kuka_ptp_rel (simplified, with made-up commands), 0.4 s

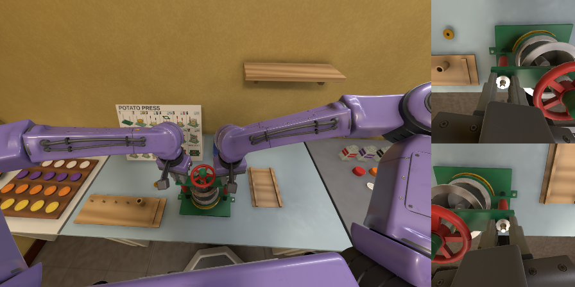R joints 128 33 61 126 -44 -81 100, 365 -76 196, 0 0 -100, 6 -100 0, 21. L joints 122 37 65 122 -46 -87 82, 391 92 196, 1 0 -100, -35 -94 -1, 21. Torso joints 757. Base. Head -6 49. Camera 129 -8 670, 66 -7 -75, -11 -99 0

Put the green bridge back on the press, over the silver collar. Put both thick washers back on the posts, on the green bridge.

R: PTP_REL {A1 -1.17, A2 0.16, A3 0.44, A4 -1.34, A5 -0.10, A6 -0.94, A7 -0.55}
R: GRIP(0.0)
L: PTP_REL {A1 -0.47, A2 -0.77, A3 -0.09, A4 -1.59, A5 0.15, A6 0.02, A7 -0.87}
L: GRIP(0.4)
SET_torso({t1 -1.1})
